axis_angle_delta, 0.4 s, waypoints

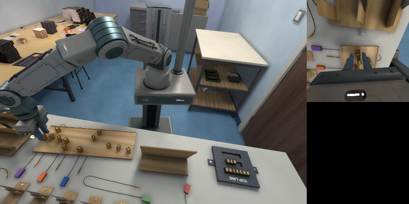R 404 -501 841, 0 0 -100, -100 0 0, 25. Base. Camera 793 -91 1381, -74 8 -66, 6 100 6

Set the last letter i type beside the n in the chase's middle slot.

position: 0.0 0.0 -0.6; rotation: -0.69 -0.57 0.45 0.1
base: 0.0 0.0 0.0
